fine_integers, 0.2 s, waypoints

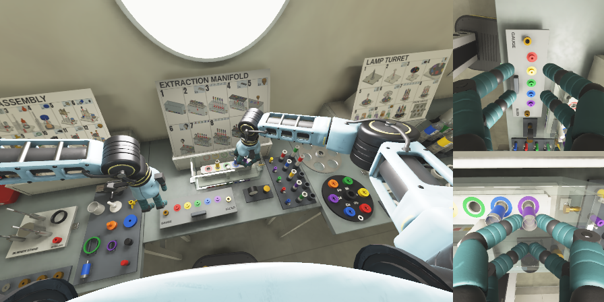R 488 -121 115, 0 -2 -100, 11 -99 2, 11, tips 19 -13 131, 19 15 131, -19 7 128, -19 -7 129. L 332 187 204, 0 0 -100, 99 13 0, 31, tips 19 23 131, 19 -23 131, -19 -23 131, -19 23 131. Base. Head -5 55. Camera 126 -6 717, 57 -5 -82, -9 -100 0
48830,-12075,11520,31123,1654,25,1145,1857,-1269,13084,1857,1496,13095,-1857,731,12846,-1857,-696,12855,33175,18671,20448,20774,23563,1,3051,1874,2337,13076,1857,-2334,13096,-1857,-2271,13119,-1857,2268,13104,0,0,0,-890,9613

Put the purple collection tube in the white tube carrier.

48814,-12153,10998,31127,1647,77,0,1857,-613,12838,1857,521,12751,-1857,590,12798,-1857,-554,12806,33157,18665,20451,20770,23563,-7,3030,1874,2332,13079,1857,-2309,13094,-1857,-2279,13114,-1857,2254,13095,-21,13,2,-918,9603
